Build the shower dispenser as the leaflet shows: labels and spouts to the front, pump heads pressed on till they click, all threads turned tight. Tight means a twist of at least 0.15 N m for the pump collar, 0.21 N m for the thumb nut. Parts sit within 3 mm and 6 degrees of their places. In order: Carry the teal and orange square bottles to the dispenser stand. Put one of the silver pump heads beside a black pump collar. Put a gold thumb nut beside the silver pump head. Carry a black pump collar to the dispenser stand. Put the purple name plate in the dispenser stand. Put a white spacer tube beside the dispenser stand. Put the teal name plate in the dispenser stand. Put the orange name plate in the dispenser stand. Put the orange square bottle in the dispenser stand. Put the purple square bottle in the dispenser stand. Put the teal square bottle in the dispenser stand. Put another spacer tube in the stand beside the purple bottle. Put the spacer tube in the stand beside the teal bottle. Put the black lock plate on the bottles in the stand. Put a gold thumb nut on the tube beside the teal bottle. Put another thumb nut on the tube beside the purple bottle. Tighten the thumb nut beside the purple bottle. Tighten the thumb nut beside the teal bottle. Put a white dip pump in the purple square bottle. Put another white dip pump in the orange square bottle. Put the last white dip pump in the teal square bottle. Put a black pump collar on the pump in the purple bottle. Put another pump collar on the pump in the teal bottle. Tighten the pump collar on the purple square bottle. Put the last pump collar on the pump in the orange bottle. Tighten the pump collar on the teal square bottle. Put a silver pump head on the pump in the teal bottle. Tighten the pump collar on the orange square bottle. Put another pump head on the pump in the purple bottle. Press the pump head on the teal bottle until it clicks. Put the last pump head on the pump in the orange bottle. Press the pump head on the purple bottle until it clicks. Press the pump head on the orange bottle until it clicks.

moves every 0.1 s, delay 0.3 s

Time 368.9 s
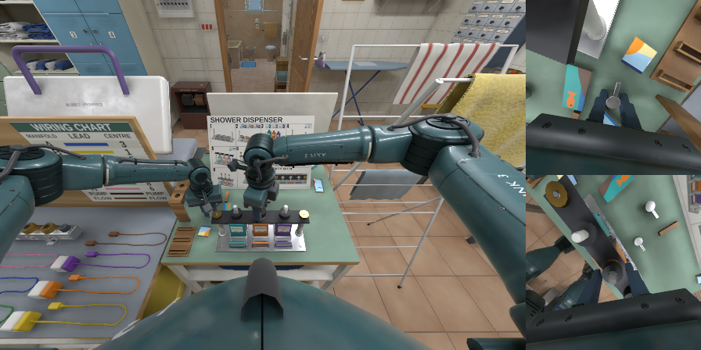C544 R500611323500600500533500594041e573542310 L454641344500600500402500482023e405550299 E500544

R500500500500512500500
R500500500500534500500
R500500500500550500500e501498500
R500500500500555500500
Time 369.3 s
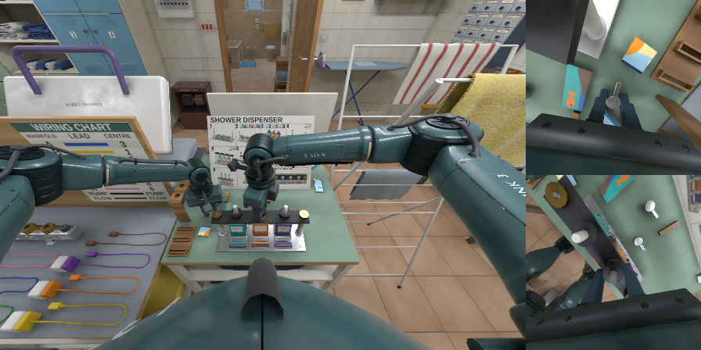C544 R500611323500600500535500594033e573542310 L454641344500600500402500482023e405550299 E500544

R500500500500555500500
R500500501500556500500
R501500501500556500500
R501500501501556500500
